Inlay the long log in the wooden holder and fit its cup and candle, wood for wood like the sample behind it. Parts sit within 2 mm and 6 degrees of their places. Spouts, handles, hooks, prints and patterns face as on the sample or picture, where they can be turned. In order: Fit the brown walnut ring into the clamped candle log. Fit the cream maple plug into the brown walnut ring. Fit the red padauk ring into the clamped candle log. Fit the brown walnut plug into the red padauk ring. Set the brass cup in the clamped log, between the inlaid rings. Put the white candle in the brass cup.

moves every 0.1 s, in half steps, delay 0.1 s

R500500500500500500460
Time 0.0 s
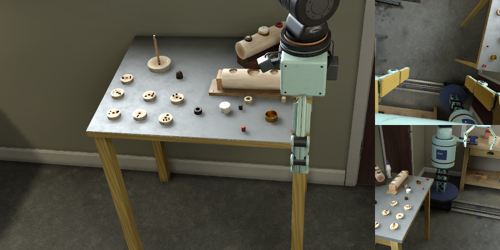C540 R537694458500600500521500598176e628541490

R498504508500498500460
R492508521500498500460
R484512538500496500460
R479518553500494500460
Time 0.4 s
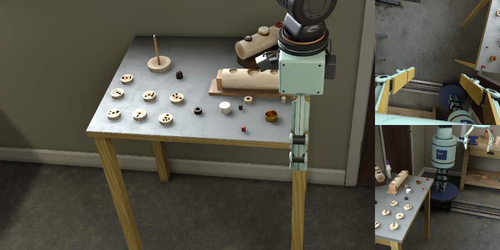C540 R535695463500600500519500598136e627542491

R471524572500492500460
R467530588500492500460
R462532596500492500460
R462532598501492502460
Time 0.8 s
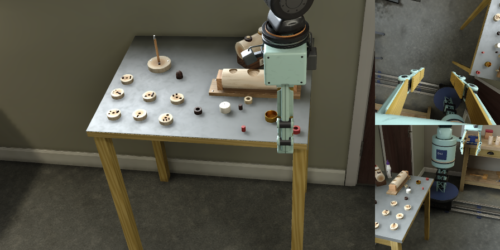C540 R529701480501600499513501599078e620545499

R461532597501492502468
R463532597504492502500
R462534598504492502500
R461534597504492502500
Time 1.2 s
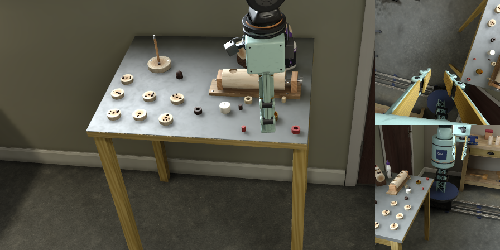C540 R521708500501600499507501600046e612550509

R461534597504492502500
R462536596504492502500
R462534596504492502500
R462534596502492503500
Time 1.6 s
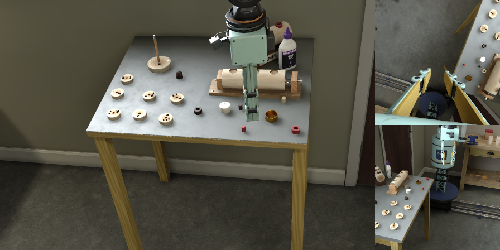C540 R513715520501600499501501600046e603556519

R460536595502492503500
R462536596504492502500
R461536597504492502500
R461538597504490502500
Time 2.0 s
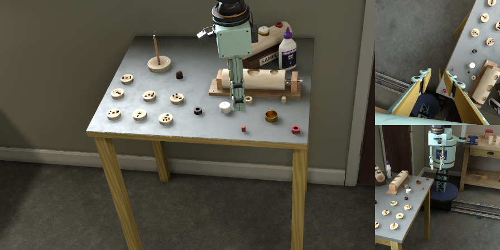C540 R505723540501600499495501600046e595564530

R462538596502492503500
R461540594502492503500
R461540594504492502500
R460542592504492502500
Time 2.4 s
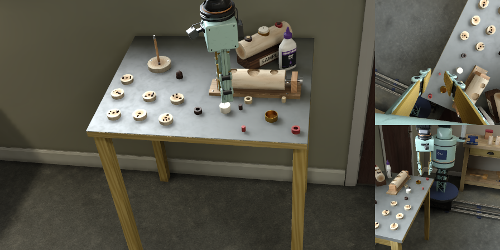C540 R497731560501600499488501599046e588574542

R464540587504492502500
R469538580502492503500
R472538566502492503500
R479534553502492503500
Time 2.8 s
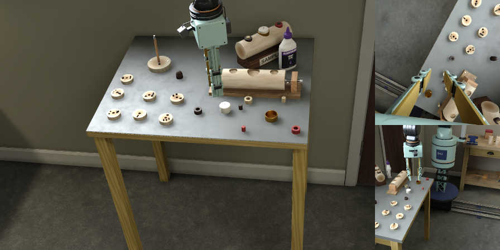C540 R491739577501600498482502598046e581585553

R484526535504492502500
R489520523504494502500
R493514511504496502500
R496510505
